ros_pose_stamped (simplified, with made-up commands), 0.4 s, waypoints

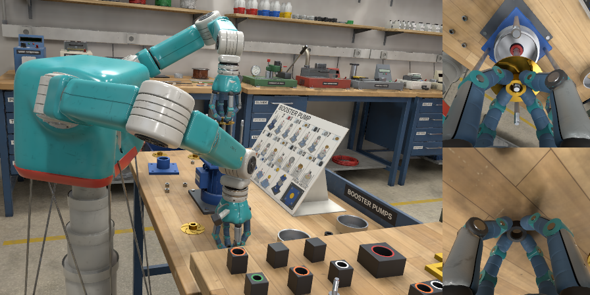R 441 -243 14, 0 0 -100, -37 93 0, 18, tips 0 -15 124, 16 0 124, 0 16 124, -15 0 124. L 392 51 266, 0 0 -100, 92 39 0, 15, tips 0 14 122, 14 0 122, 0 -15 122, -15 0 122. Base. Camera 442 -1094 498, -4 96 -27, 100 7 7
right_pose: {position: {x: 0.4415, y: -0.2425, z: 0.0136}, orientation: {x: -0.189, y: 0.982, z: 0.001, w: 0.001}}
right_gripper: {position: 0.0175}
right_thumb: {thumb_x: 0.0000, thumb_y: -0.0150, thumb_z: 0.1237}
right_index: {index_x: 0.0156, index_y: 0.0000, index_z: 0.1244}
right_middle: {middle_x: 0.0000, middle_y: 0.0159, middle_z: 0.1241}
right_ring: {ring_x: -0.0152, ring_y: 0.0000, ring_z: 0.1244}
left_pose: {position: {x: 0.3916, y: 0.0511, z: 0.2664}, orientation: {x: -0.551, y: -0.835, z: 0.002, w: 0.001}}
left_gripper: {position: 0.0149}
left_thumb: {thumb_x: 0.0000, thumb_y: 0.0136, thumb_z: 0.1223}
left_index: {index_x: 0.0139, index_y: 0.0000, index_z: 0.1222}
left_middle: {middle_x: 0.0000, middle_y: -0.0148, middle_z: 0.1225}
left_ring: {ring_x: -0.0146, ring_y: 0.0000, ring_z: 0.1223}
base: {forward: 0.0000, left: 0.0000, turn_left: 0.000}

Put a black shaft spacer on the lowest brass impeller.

right_pose: {position: {x: 0.4414, y: -0.2425, z: 0.0124}, orientation: {x: -0.189, y: 0.982, z: -0.001, w: -0.005}}
right_gripper: {position: 0.0003}
right_thumb: {thumb_x: 0.0000, thumb_y: -0.0003, thumb_z: 0.1150}
right_index: {index_x: -0.0057, index_y: 0.0000, index_z: 0.1114}
right_middle: {middle_x: 0.0000, middle_y: -0.0039, middle_z: 0.1120}
right_ring: {ring_x: 0.0049, ring_y: 0.0000, ring_z: 0.1114}
left_pose: {position: {x: 0.3907, y: 0.0510, z: 0.2204}, orientation: {x: -0.551, y: -0.834, z: 0.003, w: 0.000}}
left_gripper: {position: 0.0002}
left_thumb: {thumb_x: 0.0000, thumb_y: 0.0021, thumb_z: 0.1158}
left_index: {index_x: -0.0026, index_y: 0.0000, index_z: 0.1125}
left_middle: {middle_x: 0.0000, middle_y: 0.0029, middle_z: 0.1122}
left_ring: {ring_x: 0.0028, ring_y: 0.0000, ring_z: 0.1122}
base: {forward: -0.0007, left: 0.0000, turn_left: 0.000}
